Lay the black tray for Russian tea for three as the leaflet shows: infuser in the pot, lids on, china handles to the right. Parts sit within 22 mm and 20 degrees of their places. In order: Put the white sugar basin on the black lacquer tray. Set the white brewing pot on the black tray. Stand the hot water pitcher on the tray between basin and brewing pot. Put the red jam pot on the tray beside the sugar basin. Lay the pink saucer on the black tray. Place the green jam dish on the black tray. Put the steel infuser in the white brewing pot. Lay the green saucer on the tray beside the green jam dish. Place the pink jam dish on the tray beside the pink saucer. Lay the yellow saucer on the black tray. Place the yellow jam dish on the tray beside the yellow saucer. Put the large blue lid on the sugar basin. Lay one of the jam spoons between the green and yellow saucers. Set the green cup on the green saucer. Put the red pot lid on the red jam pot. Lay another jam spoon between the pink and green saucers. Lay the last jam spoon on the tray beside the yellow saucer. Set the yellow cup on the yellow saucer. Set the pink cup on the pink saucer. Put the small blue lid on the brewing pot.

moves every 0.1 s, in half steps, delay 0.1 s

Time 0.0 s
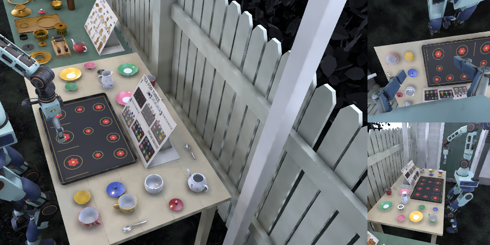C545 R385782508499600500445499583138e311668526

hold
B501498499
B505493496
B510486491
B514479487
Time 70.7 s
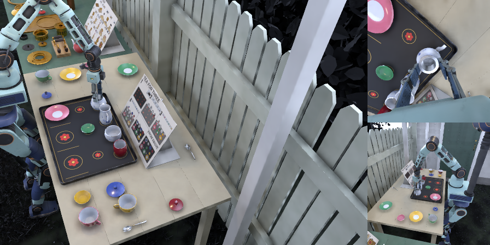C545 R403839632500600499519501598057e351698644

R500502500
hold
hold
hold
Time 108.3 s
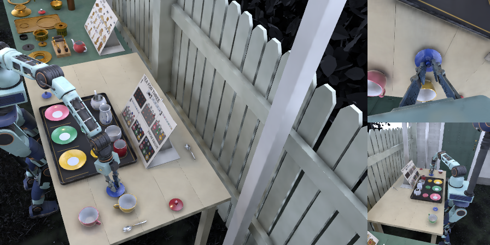C545 R445853491518598489551500586015e375745551

hold
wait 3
R500490500
R499478502
R497462512
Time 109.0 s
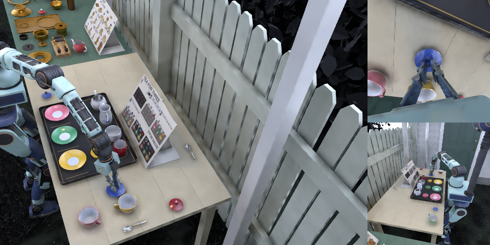C545 R445852491518598489551500586015e375743552

R497448525500498500500
R493440552499496502500
R487440576499492502500
R484442597499490502500
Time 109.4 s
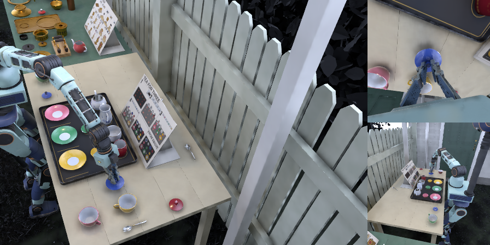C545 R444841499518598489550501587015e374726559

R482448607502490501500
R481456613502488501500
R482462616501486503500
R481470617501488503500
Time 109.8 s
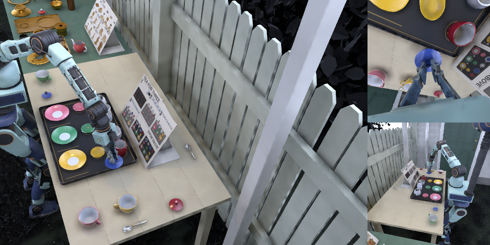C545 R441831519520598490543501590015e370711569

R480476619501488503500
R480486619501488503500
R480496619502488501500
R482510616502488501500
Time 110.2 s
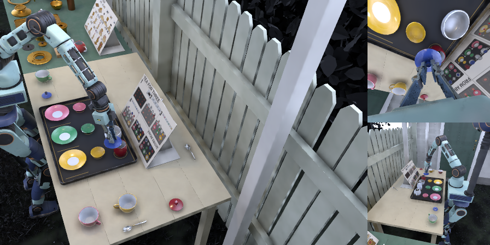C545 R436826548520598492534501594015e365697586

R483516608502490501500
R488518590502492501500
R488516570
R491512547
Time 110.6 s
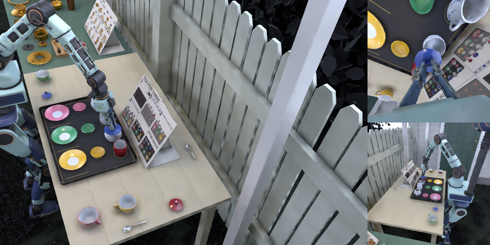C545 R432829569520598494527501596015e364695595

R495508529500498500500
R498504513
hold
hold
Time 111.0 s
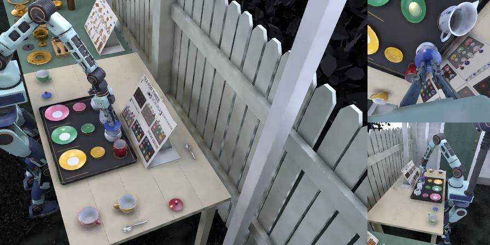C545 R431831575520598494526501597015e364695597

R501506498
R499514497502500501500
R500526496
R499534497
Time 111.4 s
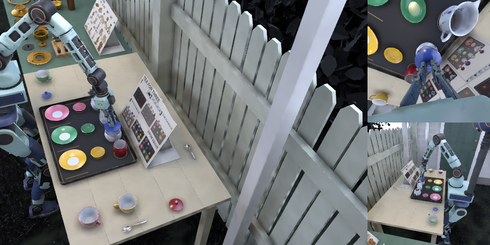C545 R431832574520598494526500596015e365695597

R500534500
R500526500
R500516500
R500510500500500500513
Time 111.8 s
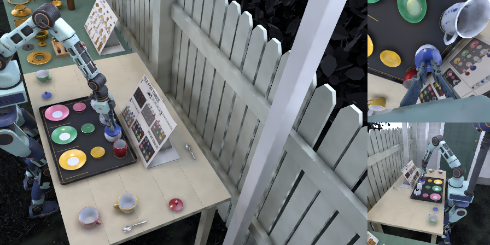C545 R431839574520598494526500596015e368699595

R500506500
hold
hold
hold
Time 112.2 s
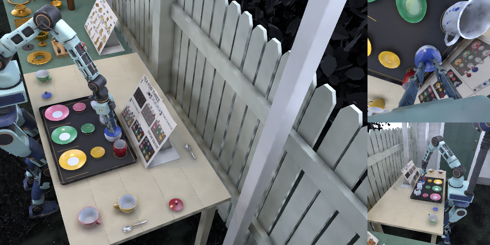C545 R431840574520598495526500596028e369700595

hold
R500488500
R499474502
R497458510
R494448526500498500500e472468531
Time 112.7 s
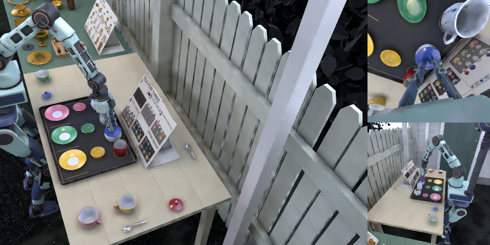C545 R431835575520598495526500596028e366697596

R489444555
R484448583500496500500
R481454608498494499500
R479460621499494497500
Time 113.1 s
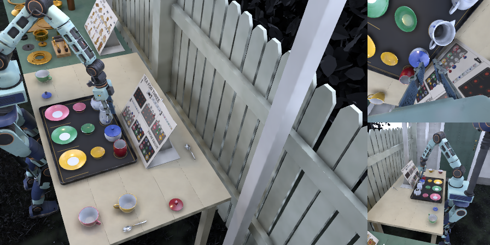C545 R428824591521598495523500597028e357689608

R482466629499492497500
R486472629501492498500
R498482628500492500500
R515490625499492497500
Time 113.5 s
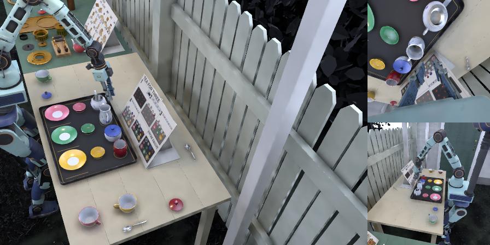C545 R425817619523597496518500598028e349686623

R542502610499492497500
R568510593501492498500
R591528573501492498500
R604544561502492496500
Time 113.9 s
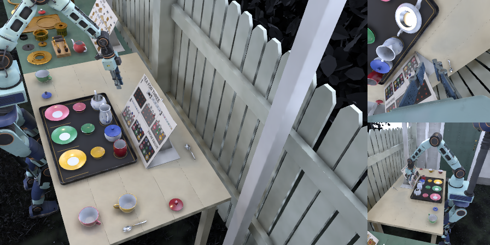C545 R439820640525597496512501599028e355695634

R608560552502492496500
R605568544500492496500
R601574540501492494500
R593574537503494495500
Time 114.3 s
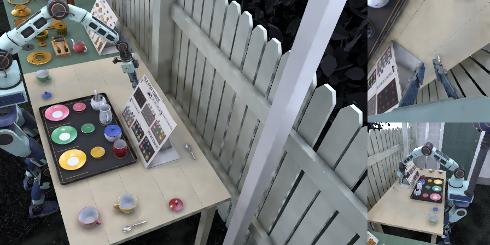C545 R459832649526597497507502600028e367712638

R577568533502496496500
R559556529502496496500
R539540521503496495497
R521524512
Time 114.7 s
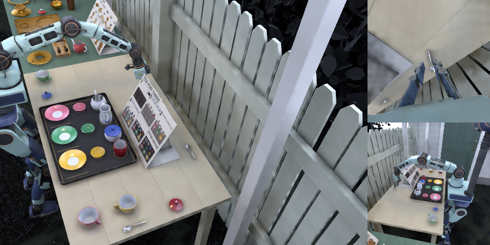C545 R474846657527596498504501600026e379739639

R509510504
hold
R501500498
hold
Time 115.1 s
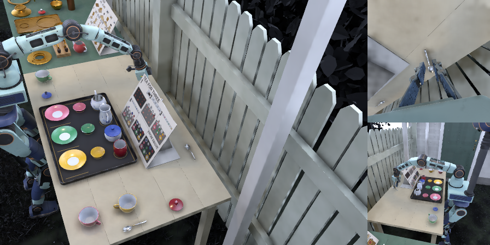C545 R475847658529596499503500600025e379740639

hold
hold
R505510498500500500492
R512522497
R515536496497502501500
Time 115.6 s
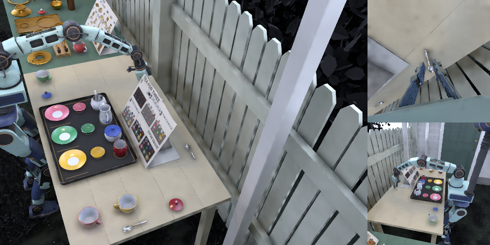C545 R476849658529596499503500600025e380743639

R514540498
R511534501
R507520499
R503510499
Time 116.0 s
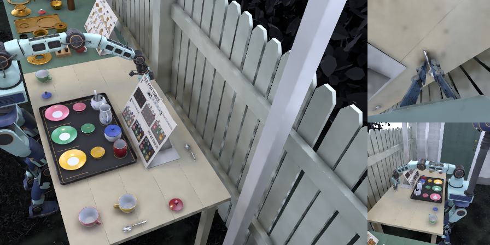C545 R478856657528596497504502600017e382753638

hold
hold
R500500500500500500483
hold
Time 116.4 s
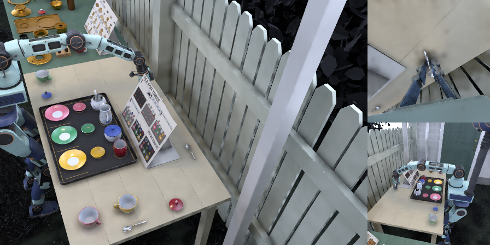C545 R479857657528596498504501600017e382753638

hold
hold
hold
hold
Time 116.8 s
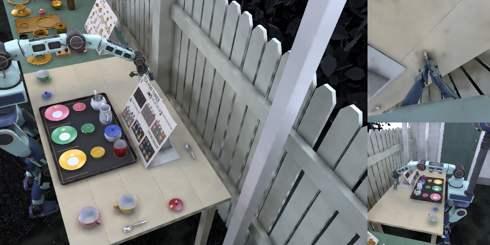C545 R479857657528596498504501600005e382753638

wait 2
R500490500
R497476501
R490454497500498500500
R479434492500496500500
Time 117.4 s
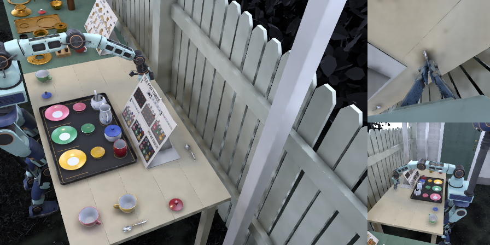C545 R478855657528596498504501600005e381751638

R457420483500496500500
R432414476500494500500
R411416468499492502500
R402426464498492504500
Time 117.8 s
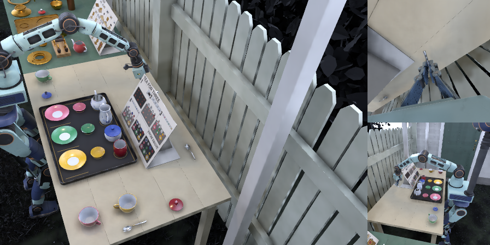C545 R467836653530595500500500600005e372719637

R395434460498492504500
R391438458498490504500
R390444456499490502500
R389452453499490502500
